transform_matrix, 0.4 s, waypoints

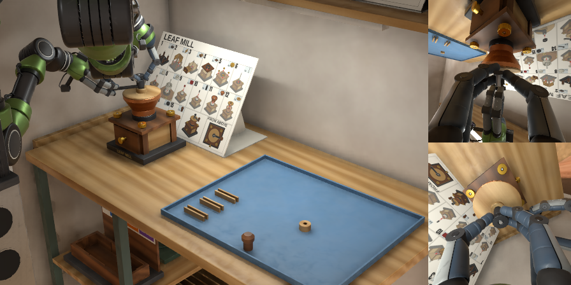R 555 274 229, -5 3 -100, -88 47 5, 15, tips 0 -18 144, 12 9 144, -12 18 146. L 496 328 198, 59 -57 -57, 70 72 0, 4, tips 0 12 145, 12 -8 146, -12 -9 145. Base. Camera -564 -1135 880, 64 64 -44, 70 -72 -3
right matrix: -0.466 -0.883 -0.048 0.555 -0.885 0.465 0.025 0.274 0.000 0.054 -0.999 0.229; gripper: 0.015; thumb: 0.000 -0.018 0.144; index: 0.012 0.009 0.144; middle: -0.012 0.018 0.146
left matrix: -0.409 0.699 0.587 0.496 0.399 0.715 -0.573 0.328 -0.820 -0.001 -0.572 0.198; gripper: 0.004; thumb: 0.000 0.012 0.145; index: 0.012 -0.008 0.146; middle: -0.012 -0.009 0.145
base: 0.000 0.000 0.000

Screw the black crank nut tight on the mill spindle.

right matrix: -0.701 -0.713 -0.022 0.556 -0.713 0.701 0.018 0.273 0.003 0.028 -1.000 0.231; gripper: 0.000; thumb: 0.000 -0.005 0.139; index: 0.012 0.008 0.145; middle: -0.012 0.001 0.140
left matrix: -0.411 0.699 0.585 0.496 0.401 0.715 -0.573 0.326 -0.819 -0.001 -0.574 0.198; gripper: 0.000; thumb: 0.000 0.006 0.142; index: 0.012 -0.003 0.144; middle: -0.012 -0.004 0.144
